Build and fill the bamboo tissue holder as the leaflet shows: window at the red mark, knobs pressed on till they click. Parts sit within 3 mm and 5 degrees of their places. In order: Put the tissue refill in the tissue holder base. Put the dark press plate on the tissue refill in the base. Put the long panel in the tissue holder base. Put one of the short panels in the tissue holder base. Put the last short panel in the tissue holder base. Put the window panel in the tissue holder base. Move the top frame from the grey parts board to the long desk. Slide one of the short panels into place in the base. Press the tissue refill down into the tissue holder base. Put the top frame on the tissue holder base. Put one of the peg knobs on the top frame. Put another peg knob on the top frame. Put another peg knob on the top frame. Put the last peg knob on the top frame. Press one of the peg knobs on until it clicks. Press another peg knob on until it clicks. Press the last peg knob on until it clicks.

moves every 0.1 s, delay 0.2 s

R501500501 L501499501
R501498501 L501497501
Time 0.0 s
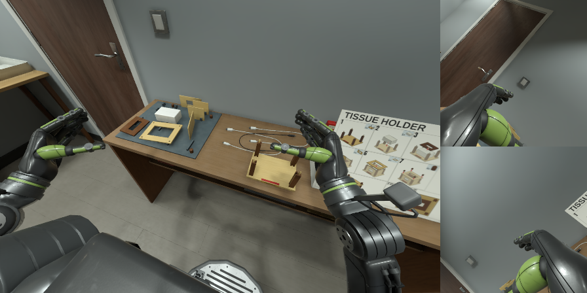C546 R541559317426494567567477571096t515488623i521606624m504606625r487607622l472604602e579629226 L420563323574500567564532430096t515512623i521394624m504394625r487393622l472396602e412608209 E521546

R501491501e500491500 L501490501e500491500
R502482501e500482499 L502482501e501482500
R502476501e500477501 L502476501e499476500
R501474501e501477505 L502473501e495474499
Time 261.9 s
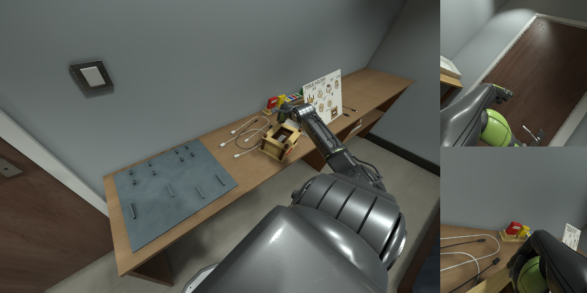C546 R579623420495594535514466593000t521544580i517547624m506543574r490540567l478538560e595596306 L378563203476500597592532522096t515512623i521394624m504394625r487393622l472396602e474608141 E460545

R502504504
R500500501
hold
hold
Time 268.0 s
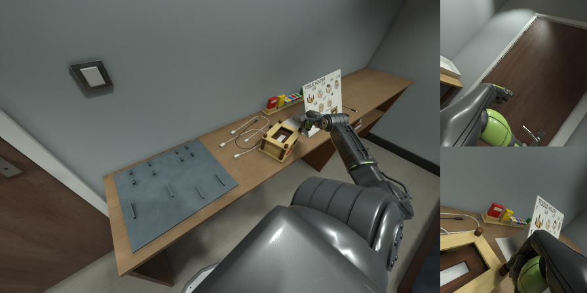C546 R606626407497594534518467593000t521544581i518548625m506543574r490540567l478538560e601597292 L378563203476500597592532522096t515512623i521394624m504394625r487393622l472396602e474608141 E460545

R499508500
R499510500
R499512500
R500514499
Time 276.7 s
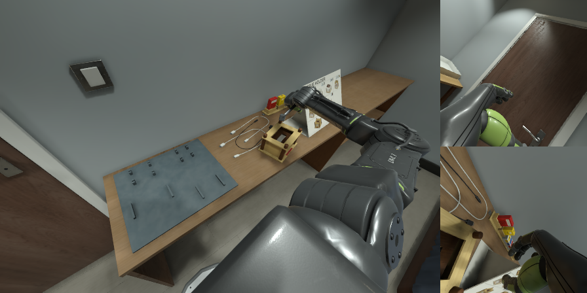C546 R596609420564570532459496591034t515523624i524571626m506572625r490540566l479539559e602570312 L378563203476500597592532522096t515512623i521394624m504394625r487393622l472396602e474608142 E460545

R490497508496493483500
R490498507496493483500
R491498507496493483500
R492498507496493483500
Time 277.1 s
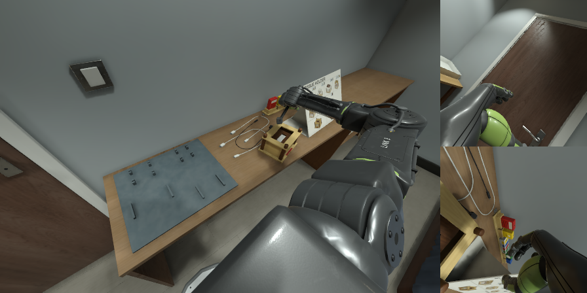C546 R593608424576554536450514586034t515523624i524571626m506572625r490540566l479539559e599560319 L378563203476500597592532522096t515512623i521394624m504394625r487393622l472396602e474609141 E460545

R491498508496492483500
R491498508496492483500
R491498507496493483500e483489514
R492498507496493483500
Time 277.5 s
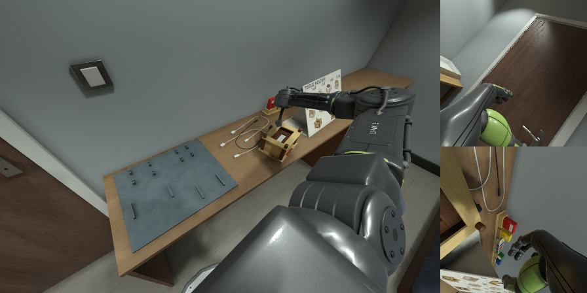C546 R590607427583536542447532578034t515523624i524571626m506572625r490540566l479539559e593552325 L378563203476500597592532523096t515512623i521394624m504394625r487393622l472396602e474609141 E460545

R493499506496494485500
R494498505497495488500
R496498503498497493500
hold
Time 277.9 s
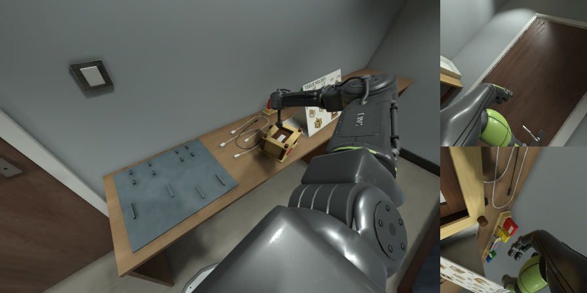C546 R588606430586518548449549571034t515523624i524571626m506572625r490540566l479539559e586547330 L378563203476500597592532523096t515512623i521394624m504394625r487393622l472396602e474608141 E460545

hold
R499499499
hold
hold
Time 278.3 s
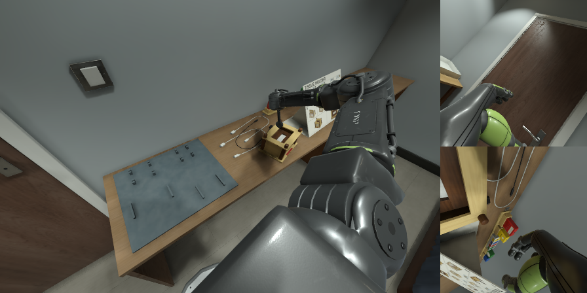C546 R587606431585515550450552570034t515523624i524571626m506572625r490540566l479539559e584546332 L378563203476500597592532522096t515512623i521394624m504394625r487393622l472396602e474608141 E460545

R499499499
hold
hold
hold
B499496500
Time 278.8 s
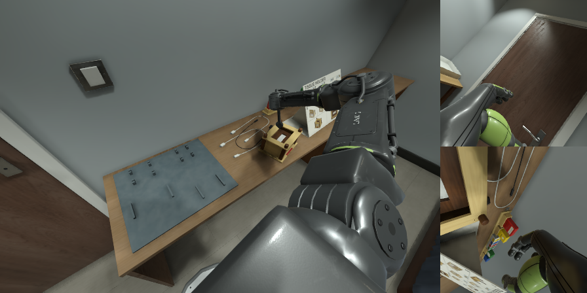C546 R587606431585516550450551570034t515523624i524571626m506572625r490540566l479539559e584546331 L378563203476500597592532522096t515512623i521394624m504394625r487393622l472396602e474608141 E460545

B498484499
B497470499
B497459500
B496454500
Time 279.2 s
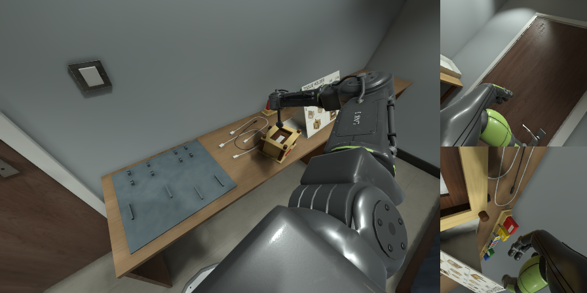C546 R588605431585515550450551570034t515523624i524571626m506572625r490540566l479539559e585546332 L379564203476499597592531523096t515512623i521394624m504394625r487393622l472396602e475608142 E460545

B496455500
B496463499
R496495497 B498476500
B499490500
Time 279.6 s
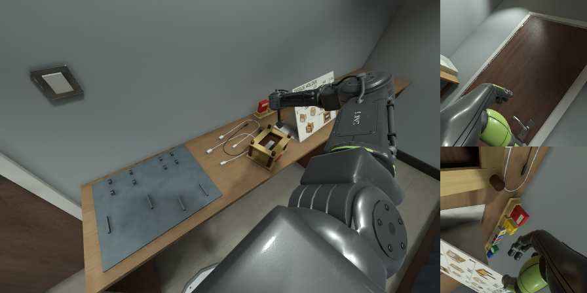C546 R587607430585516550450551570034t515523624i524571626m506572625r490540566l479539559e581546329 L378562203476500597592532522096t515512623i521394624m504394625r487393622l472396602e471608139 E460545

hold
hold
hold
hold
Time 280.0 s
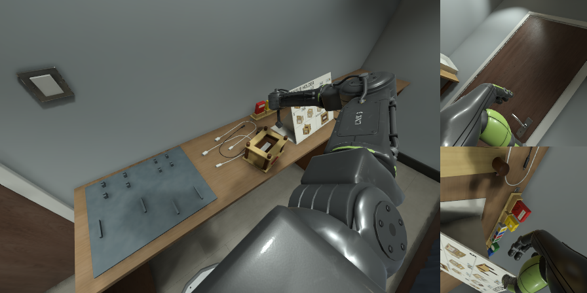C546 R586605430585515550450551570034t515523624i524571626m506572625r490540566l479539559e585546331 L377563202476499597592532523096t515512623i521394624m504394625r487393622l472396602e474609141 E460545

hold
hold
hold
hold
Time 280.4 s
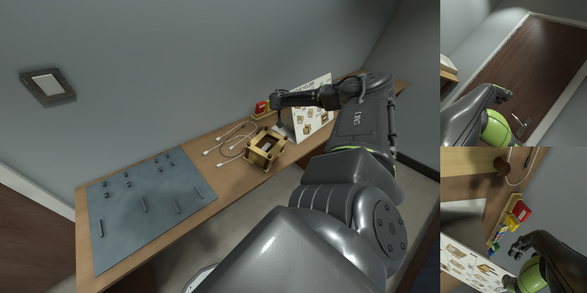C546 R587606431585516550450551570034t515523624i524571626m506572625r490540566l479539559e584546331 L378563203476500597592532522096t515512623i521394624m504394625r487393622l472396602e474608141 E460545

hold
R504499504t500505500i500494500m500495500
R509499508
R512499511t500505500i500494500m500495500
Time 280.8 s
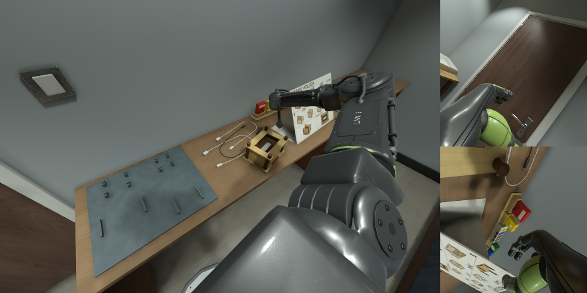C546 R587606431585516550450551570034t515523624i524571626m506572625r490540566l479539559e584546331 L378563203476500597592532522096t515512623i521394624m504394625r487393622l472396602e475608141 E460545

R514499512t500504500i500495500m500495500
R513499511t500502500i500499500m500498500
R511498509t500505499i500497499m500498499
R507498507t500502500i500499500m500498500e492497504
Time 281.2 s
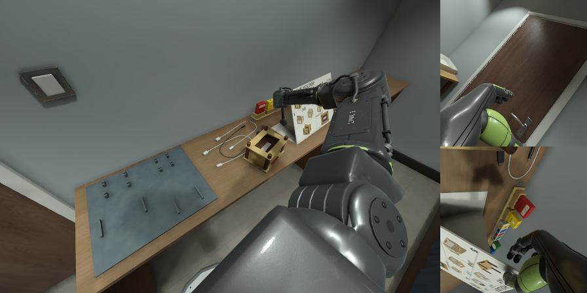C546 R594606435586516549450552570020t515529624i524564626m506565625r490540566l479539559e582546333 L378563203476500597592532522096t515512623i521394624m504394625r487393622l472396602e474608141 E460545

R505499504t500506498i500496499m500497499e493497504
Rt501511497i499494499m500495499r500500497l500500498e497499502
Rt501516495i499492497m500494497l501500497
Rt501514496i499495498m500496498r500500497
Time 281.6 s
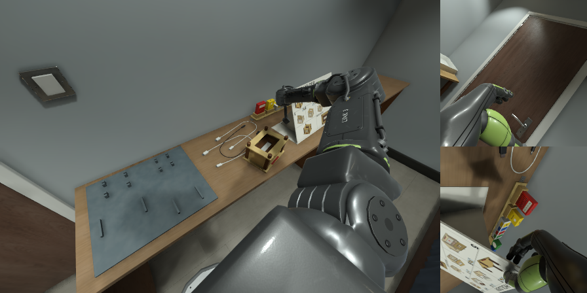C546 R597606438586515549450552570016t515531624i524561625m506562624r490540566l479539559e579545335 L378563203476500597592532523096t515512623i521394624m504394625r487393622l472396602e475608141 E460545

Rt500499501i501506502m500503502r500500502l500500502
R499499500500499500500l500500502
Rt500494502i501506502
Rt500503501i500495500m500496501r500500502l500500501
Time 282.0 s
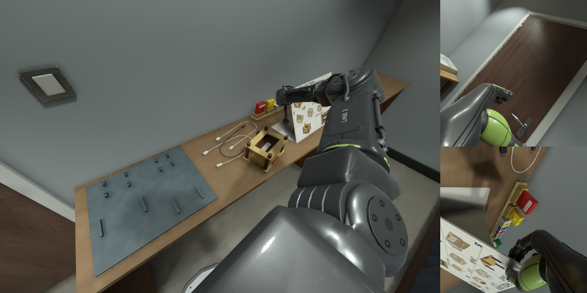C546 R597606438585515550450552570009t515535623i523559625m506560624r490540564l479539558e579545335 L378563203476500597592532522096t515512623i521394624m504394625r487393622l472396602e474608141 E460545

Rt500506500m500495500r500500501
Rt500507500i500494500m500494500
Rt500507500i500494500m500494500
Rt500501500i500495500m500495500
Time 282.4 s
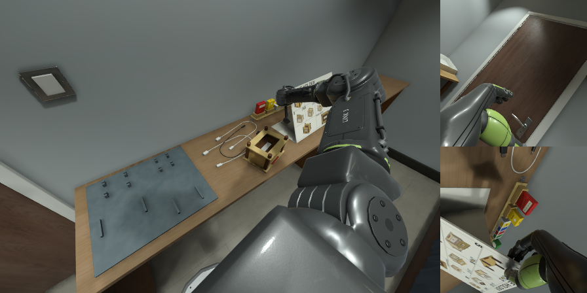C546 R597606438585515550450552569006t515536625i524557626m506558626r490541566l478539559e579545334 L378563203476500597592532522096t515512623i521394624m504394625r487393622l472396602e474608141 E460545

Rt500504498i500498499m500499499
Rt501510496i499497498m500498498r500500499l501500499
Rt502518494i498494497m500495497r500500497l501500497
R499499500t503522492i498491497m499492496
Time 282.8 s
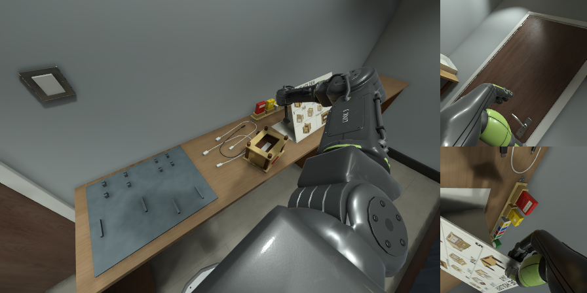C546 R597606438585515550450552569001t514538625i524553626m506554625r490541566l478539559e579545334 L378563203476500597592532522096t515512623i521394624m504394625r487393622l472396602e474608141 E460545

Ri498491496r500500497l501500497
Rm499491495r500500497l501501497
hold
Rm500492496r500500497l500500498
Rl500500498
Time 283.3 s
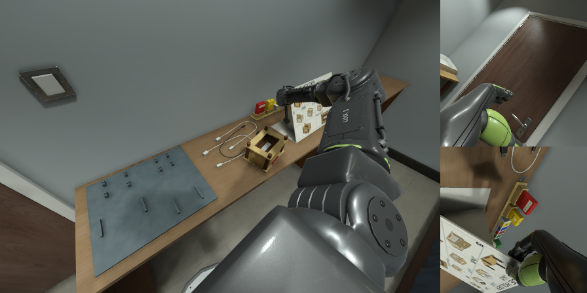C546 R597606438585515550450552569000t515540624i524553625m505553624r490540561l479540555e579545335 L378563203476500597592532522096t515512623i521394624m504394625r487393622l472396602e474608141 E460545

Rr500501497l500500498
hold
R497499499
R496499498r500501498l500501499
R494500497
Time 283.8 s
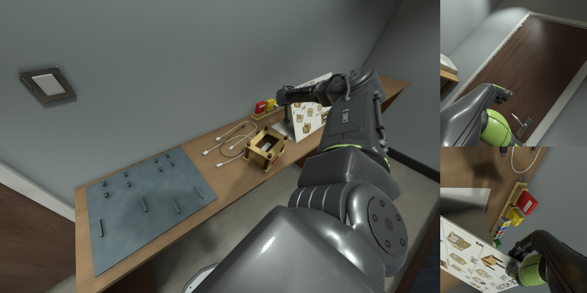C546 R597606438585515550450552569000t515540624i524553625m506553625r490541558l479540552e579545335 L378563203476500597592532522096t515512623i521394624m504394625r487393622l472396602e474608141 E460545

R493500497
R493499497
R493499497t503519492r500501499l500501499
R494500497
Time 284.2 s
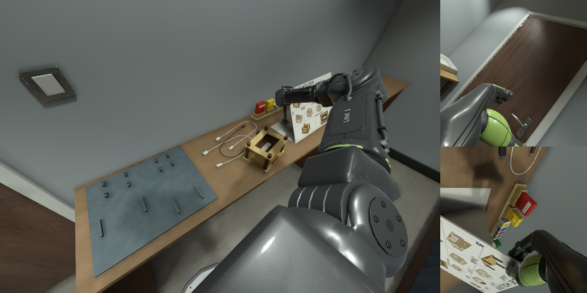C546 R595606437585515550450552570000t514540624i524553625m506553625r490542556l478541551e580545334 L378563203476500597592532523096t515512623i521394624m504394625r487393622l472396602e474608141 E460545

R494500496
R493499496
R493499496
R494500497
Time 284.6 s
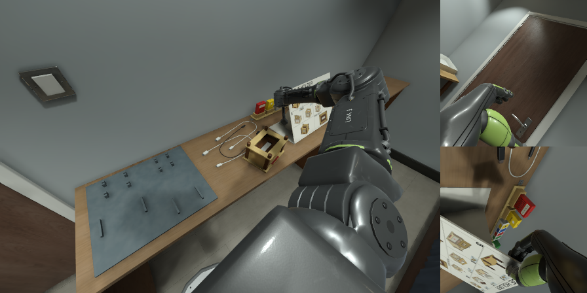C546 R593606436585515550450552569000t514540624i524553625m506553625r490543556l478542550e580545334 L378563203476500597592532522096t515512623i521394624m504394625r487393622l472396602e474608141 E460545

R494500497
R493500497
R493500496
R493500496
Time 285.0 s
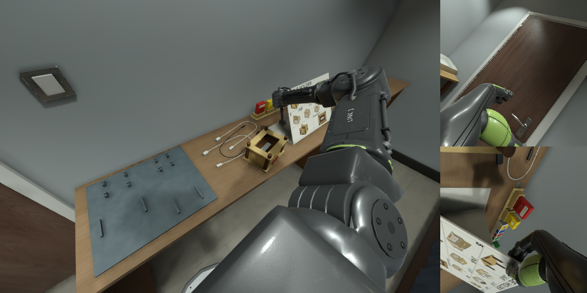C546 R591606435585515550450552569000t514540624i524553625m506553625r490543556l478542550e581544333 L378563203476500597592532522096t515512623i521394624m504394625r487393622l472396602e474608141 E460545

R494500497
R494500497m499491495
R493500497
R493500496
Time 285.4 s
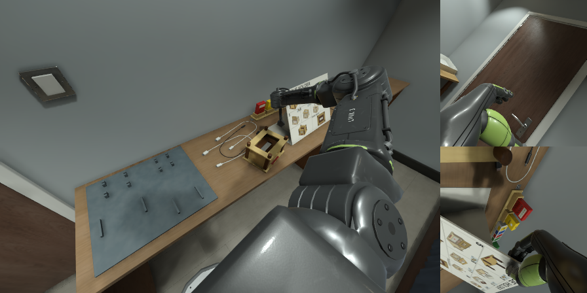C546 R589606433585515550450552569000t514540624i524553625m506553625r490543556l478542550e581544333 L378563203476500597592532522096t515512623i521394624m504394625r487393622l472396602e474608141 E460545

R493499496
R494499497
R494500497
R494500497
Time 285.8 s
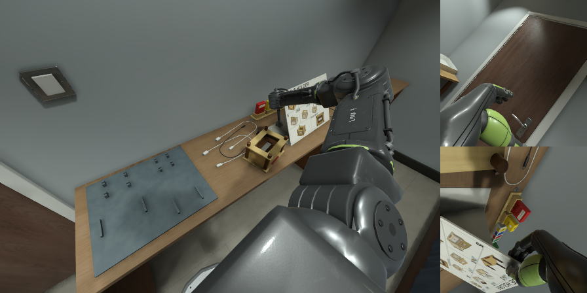C546 R587606432585515550450552569000t514540624i524553625m505553624r490543556l478542550e581544333 L378563203476500597592532522096t515512623i521394624m504394625r487393622l472396602e474608141 E460545

hold
hold
hold
Rt502513496i498494498m500494497
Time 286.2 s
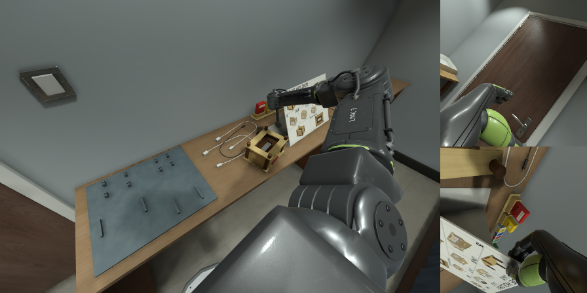C546 R586606431585515550450552569000t514540624i524553625m505553624r490543556l478542550e581544333 L378563203476500597592532522096t515512623i521394624m504394625r487393622l472396602e474608141 E460545

Rt500503499i500499499m500499499
Rt500498500i500502500m500502500
R498499500t500497500i501504500m500504500
Rt501494499i500507500m500507500r500500501l500500501
Rt501481499i500518500m500519501r500498504l501497503
Rt501471499i501528500m500524501r500499504l500499504
Rt501468500i499529501m501527501r500498506l501498504
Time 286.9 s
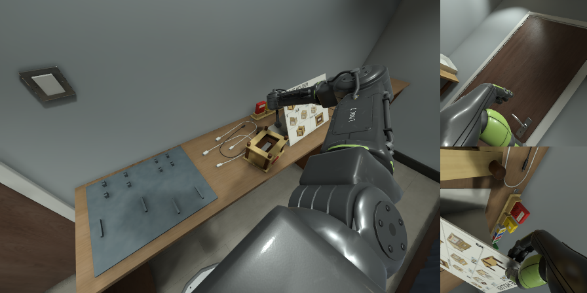C546 R585606431585515550450552569006t514536624i524557625m505557624r490543556l478542551e581544333 L378563203476500597592532522096t515512623i521394624m504394625r487393622l472396602e474608141 E460545

Ri499523500m501523500r500499505l501499505
Ri499512500r500500504l501499504
Rr500500502
Rr500500502l500500502
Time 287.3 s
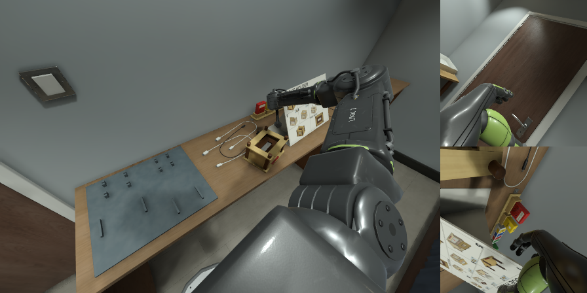C546 R585606431585515550450552569071t515502624i524589626m506587626r490540562l479539556e581544333 L378563203476500597592532522096t515512623i521394624m504394625r487393622l472396602e474608141 E460545

hold
hold
R497499498
R492498494
R486497490
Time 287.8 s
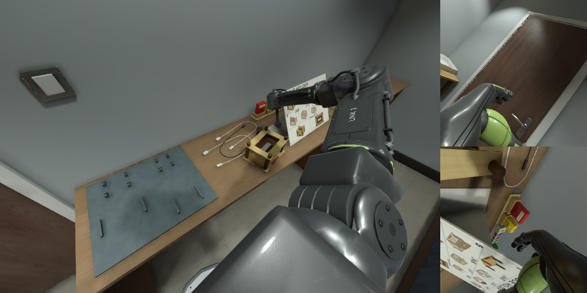C546 R585606431585515550450552569080t515499624i524594625m506594625r490540566l479539559e581544333 L378563203476500597592532522096t515512623i521394624m504394625r487393622l472396602e474608141 E460545

R480496486
R478496482500501502500
R479497476500501508500
R484497473500502513500
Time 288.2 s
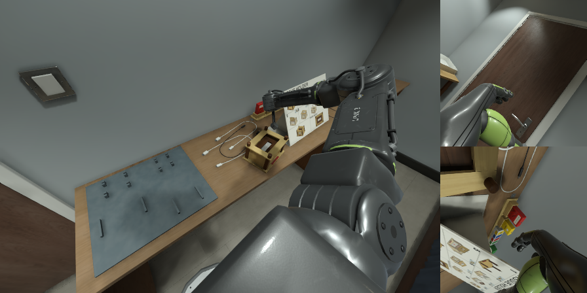C546 R579605426585516550450552569080t515499624i524594625m506594625r490540566l479539559e582543332 L378563203476500597592532522096t515512623i521394624m504394625r487393622l472396602e474608141 E460545

R491497473499502516500
R494498474499502518500
R494500475499502519500e527573467
R494500476499502519500
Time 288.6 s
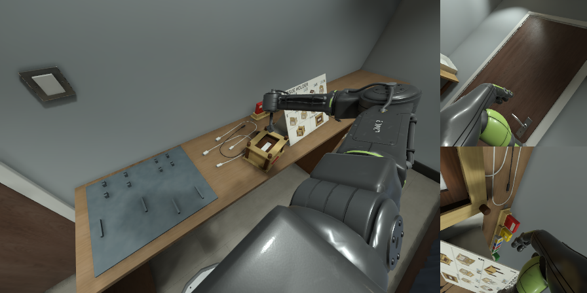C546 R573604415581533548442541570080t515499624i524594625m506594625r490540566l479539559e593549325 L378563203476500597592532522096t515512623i521394624m504394625r487393622l472396602e475608141 E460545

R496499476499502518500
R497499476499502518500
R497498476499502518500
R497498476499502518500
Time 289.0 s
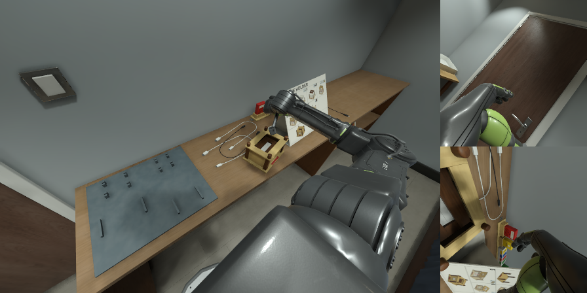C546 R570605405570555546434524572080t515499624i524594625m506594625r490540566l479539559e601577311 L378563203476500597592532522096t515512623i521394624m504394625r487393622l472396602e474608141 E460545

R497499476499502518500
R497499476499502518500
R497499476498502518500
R497499477498502518500
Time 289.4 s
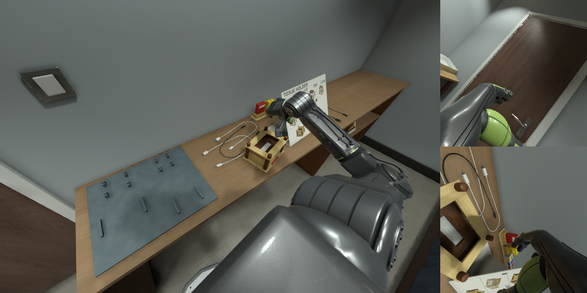C546 R569605394553573544432505573080t515499624i524594625m506594625r490540566l479539559e602590301 L378563203476499597592532522096t515512623i521394624m504394625r487393622l472396602e474608142 E460545

R497500477499503518500
R496500476499503519500
R497500476499502519500
R497499478499501517500
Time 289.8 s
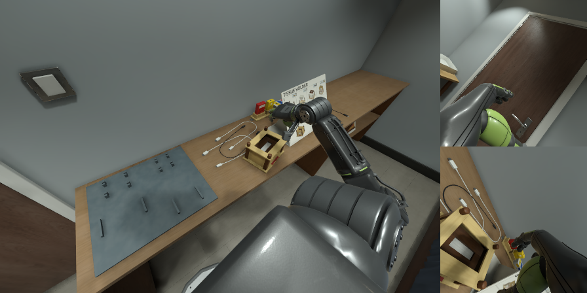C546 R568606384532585541435488575080t515499624i524594625m506594625r490540566l479539559e600600290 L378563203476500597592532523096t515512623i521394624m504394625r487393622l472396602e474608142 E460545

R497499482499501514500
R498500488499501509500
R499500495499501504500
hold
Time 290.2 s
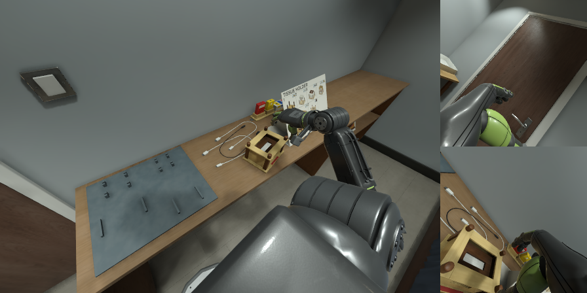C546 R566606375512591540441474576080t515499624i524594625m506594625r490540566l479539559e596608281 L378563203476499597592532523096t515512623i521394624m504394625r487393622l472396602e474608142 E460545

R499499501500500500500
hold
hold
hold
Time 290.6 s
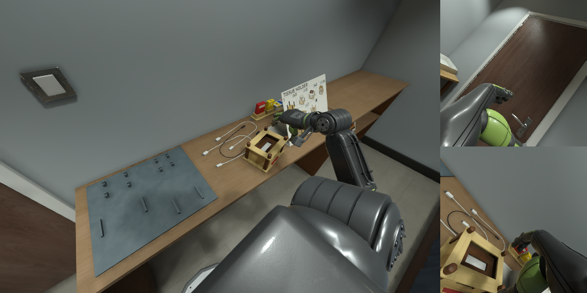C546 R566606374510591540442473577080t515499624i524594625m506594625r490540566l479539559e596609279 L378563203476500597592532522096t515512623i521394624m504394625r487393622l472396602e474608142 E460545

hold
hold
hold
hold
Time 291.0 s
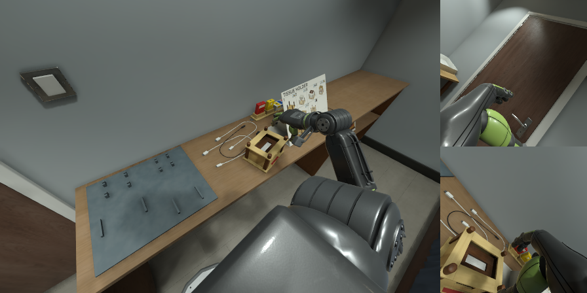C546 R566606374510591540442473577080t515499624i524594625m506594625r490540566l479539559e596610279 L378563203476500597592532522096t515512623i521394624m504394625r487393622l472396602e474608142 E460545

done
